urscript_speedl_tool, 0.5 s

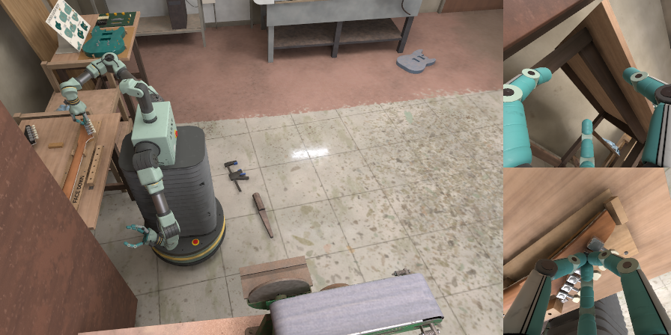R -1036 1417 1624, -1 100 0, 85 1 52, 3, tips 0 -10 147, 10 4 145, -7 4 145. L -716 1709 1040, -82 -57 -6, 56 -82 11, 104, tips 0 60 146, 52 -30 147, -52 -30 147. Base. Camera 2339, -2 75 66, 100 3 0

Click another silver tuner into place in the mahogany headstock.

speedl(in_tool([0.000, 0.000, 0.002, 0.00, 0.00, 0.00]), a=5) # right
rq_move(245) # right
set_thumb([0.000, 0.000, 0.000]) # right
set_index([-0.011, 0.005, 0.003]) # right
set_middle([-0.007, 0.005, 0.008]) # right
speedl(in_tool([0.000, 0.000, 0.000, 0.00, 0.00, 0.00]), a=5) # left
rq_move(68) # left
set_thumb([0.000, 0.000, 0.000]) # left
set_index([0.000, 0.000, 0.000]) # left
set_middle([0.000, 0.000, 0.000]) # left
set_base([0.000, 0.000, 0.000])
